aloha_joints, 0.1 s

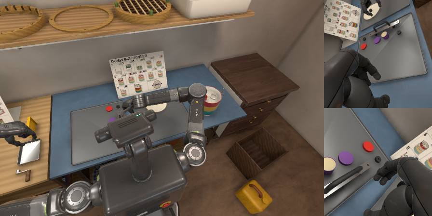R joints 104 34 -99 113 62 -65 66, 479 -42 133, 0 0 -100, 92 38 0, 55, tips 15 12 124, 24 82 125, 7 82 126, -10 40 66, -21 40 59. L joints 100 85 -69 89 124 -98 -55, 370 447 271, 0 0 -100, -34 94 0, 18, tips 15 -23 124, 15 -70 125, 6 -44 74, -10 -40 66, -22 -40 59. Torso joints 261. Base. Camera -168 30 985, 57 -26 -78, -36 -93 5
[1.747, 1.482, -1.208, 1.553, 2.159, -1.713, -0.967, 0.19, 0.015, -0.023, 0.124, 0.015, -0.070, 0.125, 0.006, -0.044, 0.074, -0.010, -0.040, 0.066, -0.022, -0.040, 0.059, 1.807, 0.587, -1.733, 1.979, 1.087, -1.134, 1.150, 0.57, 0.015, 0.012, 0.124, 0.024, 0.082, 0.125, 0.007, 0.082, 0.126, -0.010, 0.040, 0.066, -0.021, 0.040, 0.059, 0.261, 0.000, 0.000, 0.000]

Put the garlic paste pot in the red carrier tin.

[1.743, 1.483, -1.210, 1.556, 2.159, -1.709, -0.968, 0.19, 0.015, -0.023, 0.125, 0.015, -0.070, 0.125, 0.006, -0.043, 0.074, -0.010, -0.040, 0.066, -0.021, -0.040, 0.059, 1.777, 0.371, -1.734, 1.856, 1.044, -1.164, 1.256, 0.58, 0.015, 0.012, 0.124, 0.024, 0.082, 0.126, 0.007, 0.081, 0.126, -0.010, 0.040, 0.065, -0.021, 0.040, 0.059, 0.262, 0.000, 0.000, 0.000]
